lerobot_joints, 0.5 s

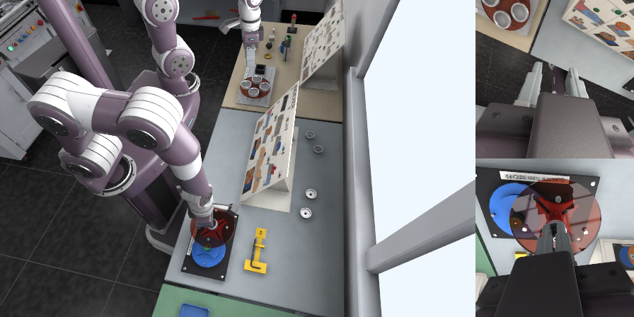R joints -10 13 66 101 107 0 58, 294 -146 904, 1 0 -100, -42 91 0, 9. L joints 52 -3 21 123 0 39 -26, 229 402 1131, 0 -1 -100, 45 -89 1, 38. Torso joints 823. Base. Camera 520 -375 1737, -23 50 -84, 93 38 -3
{"right_j1.pos": -10.0, "right_j2.pos": 13.4, "right_j3.pos": 65.5, "right_j4.pos": 100.7, "right_j5.pos": 107.1, "right_j6.pos": 0.2, "right_j7.pos": 57.9, "right_grip.pos": 9, "left_j1.pos": 51.8, "left_j2.pos": -2.5, "left_j3.pos": 20.8, "left_j4.pos": 123.3, "left_j5.pos": 0.4, "left_j6.pos": 38.6, "left_j7.pos": -25.5, "left_grip.pos": 40, "t1.pos": 823.5, "forward.pos": 0.0, "left.pos": 0.0, "turn_left.pos": 0.0}

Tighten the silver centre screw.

{"right_j1.pos": -10.5, "right_j2.pos": 13.0, "right_j3.pos": 66.6, "right_j4.pos": 100.0, "right_j5.pos": 107.2, "right_j6.pos": -0.4, "right_j7.pos": 57.9, "right_grip.pos": 22, "left_j1.pos": 51.8, "left_j2.pos": -2.5, "left_j3.pos": 20.8, "left_j4.pos": 123.3, "left_j5.pos": 0.4, "left_j6.pos": 38.6, "left_j7.pos": -25.4, "left_grip.pos": 40, "t1.pos": 823.5, "forward.pos": 0.0, "left.pos": 0.0, "turn_left.pos": 0.0}
